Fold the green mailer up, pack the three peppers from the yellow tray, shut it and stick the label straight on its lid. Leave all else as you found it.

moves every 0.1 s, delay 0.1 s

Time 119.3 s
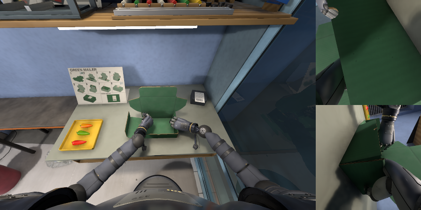C550 R528667348484573566403476503012t511535622i521560624m504565624r487565622l472567610e596622251 L473659355457541580412501452000t514459623i520447625m504447626r488453622l473451609e418631249 E500550

R502519502m500499500
R502519502m500499500
R502519502
hold
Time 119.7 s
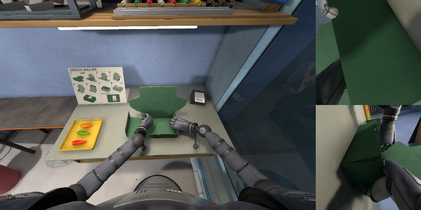C550 R528668348484574565403476504015t511533623i521562624m504564624r487567622l472569610e596622251 L473659356457541580412501452000t514459623i520447625m504447626r488453622l473451609e418631249 E500550

hold
hold
Rt501501500
R503520502
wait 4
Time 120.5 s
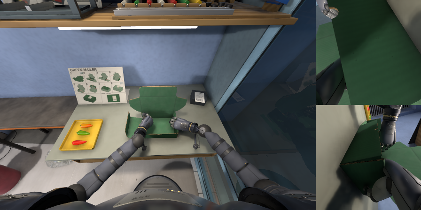C550 R529668349484574565403477503015t511533623i521562624m504564624r487567622l472569610e597622252 L473659356457541580412501452000t514459623i520447625m504447626r488453622l473451609e419631249 E500550

R502515502503500502500t504495502i500500502m500497501r500495500l500494500
R503509502503500503500
R503504502504500503500i500498501m500497501r500495500l500494500
R503498502505499501500i500494500m500495500r501500500l501499499
